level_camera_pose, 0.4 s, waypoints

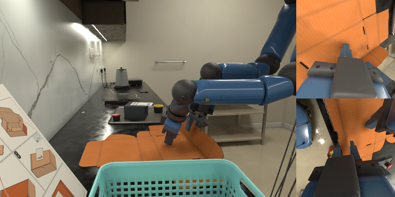R 169 259 741, -28 96 -3, -95 -28 -12, 28. L 72 286 691, -15 87 47, 43 -37 82, 0. Base. Camera 1167, 0 18 98, 100 1 0
R542565435472596497405472488028 L518571423485587547543463582000 B500500500

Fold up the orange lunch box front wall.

R542573435499600500401499488019 L518572423486587547543463582000
